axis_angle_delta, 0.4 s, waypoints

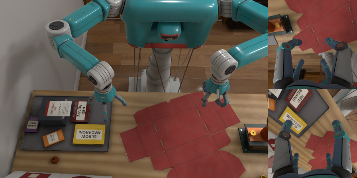R 513 -269 1018, 0 0 -100, 0 100 0, 126, tips 0 -73 123, 72 0 123, 0 72 123, -72 0 123. L 489 164 1046, 6 13 -99, 60 -80 -7, 82, tips 0 51 124, 44 0 124, 0 -45 124, -44 0 124. Base. Camera 970 -146 1899, -51 -1 -86, -2 100 0

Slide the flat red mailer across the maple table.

right position: 0.0 0.0 0.0
left position: 2.8 2.0 -4.6; rotation: 0.11 -0.26 0.96 33.0; gripper: 5.1; thumb: 0.0 -1.4 0.0; index: -2.0 0.0 0.0; middle: 0.0 2.0 0.0; ring: 2.0 0.0 0.0
base: 0.0 0.0 0.0
